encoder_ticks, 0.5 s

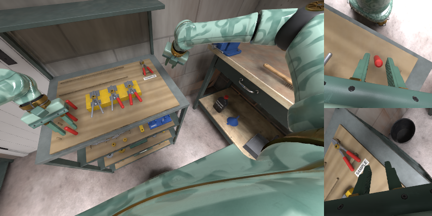R joints 111 46 -111 96 89 -66 113, 630 -254 125, 50 3 -87, -52 -79 -33, 29. L joints 92 51 -93 93 138 -111 -84, 459 273 63, -33 -11 -94, -32 95 0, 34. Torso joints 280. Base. Camera 156 -25 483, 52 -20 -83, -36 -93 0
3307,2573,782,3138,3066,1301,3330,29,3092,2629,989,3104,3621,785,1087,34,280,0,0,2048

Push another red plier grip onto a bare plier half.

3306,2573,782,3137,3066,1301,3330,29,3090,2628,990,3103,3619,786,1085,0,280,0,0,2048
